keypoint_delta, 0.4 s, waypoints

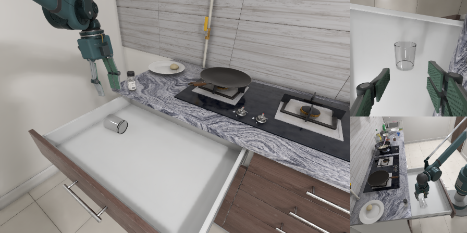R -291 369 719, 11 99 -8, 46 2 89, 76. Camera 1359, 2 59 81, 100 -3 0

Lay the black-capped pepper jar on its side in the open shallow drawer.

R591431514420495542418494543
